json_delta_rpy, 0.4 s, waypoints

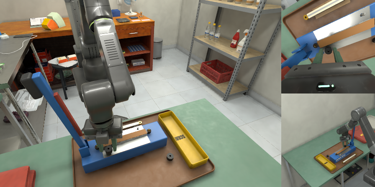R 576 -91 95, 0 0 -100, 39 92 0, 34. Base. Camera 928 -133 573, -73 35 -59, 44 90 -1

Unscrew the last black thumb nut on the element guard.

{"arm": {"position": {"x": 0.3, "y": -0.1, "z": -0.4}, "rotation": {"roll": 0.0, "pitch": -0.4, "yaw": -48.0}}, "base": {"forward": 0.3, "left": 0.4, "turn_left": 0.0}}
